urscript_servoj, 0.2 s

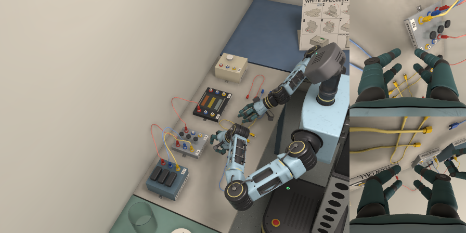R joints 33 58 -73 140 -1 -57 3, 415 -72 93, 72 41 -56, -18 89 42, 25, tips 19 -21 131, 19 21 131, -19 21 131, -19 -21 131. L joints 64 54 -82 129 38 -75 -127, 468 134 95, 55 -10 -83, 74 -40 54, 26, tips 19 21 131, 19 -21 131, -19 -21 131, -19 21 131. Torso joints 683. Base. Camera -4 1067 1615, 38 -51 -77, -88 -45 -13
servoj([0.5729, 1.0126, -1.2736, 2.4507, -0.0141, -0.9904, 0.0516]) # right
rq_move(197) # right
set_thumb([0.019, -0.021, 0.131]) # right
set_index([0.019, 0.021, 0.131]) # right
set_middle([-0.019, 0.021, 0.131]) # right
set_ring([-0.019, -0.021, 0.131]) # right
servoj([1.1103, 0.9440, -1.4324, 2.2551, 0.6670, -1.3085, -2.2143]) # left
rq_move(196) # left
set_thumb([0.019, 0.021, 0.131]) # left
set_index([0.019, -0.021, 0.131]) # left
set_middle([-0.019, -0.021, 0.131]) # left
set_ring([-0.019, 0.021, 0.131]) # left
set_torso([0.683])
set_base([0.000, 0.000, 0.0000])

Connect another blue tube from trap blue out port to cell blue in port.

servoj([0.5746, 0.9539, -1.2033, 2.4825, 0.1883, -1.1156, 0.2559]) # right
rq_move(198) # right
set_index([0.019, 0.020, 0.131]) # right
servoj([1.1207, 0.8809, -1.4053, 2.2165, 0.7661, -1.4345, -2.1173]) # left
rq_move(197) # left
set_torso([0.684])
set_base([0.000, 0.000, 0.0003])
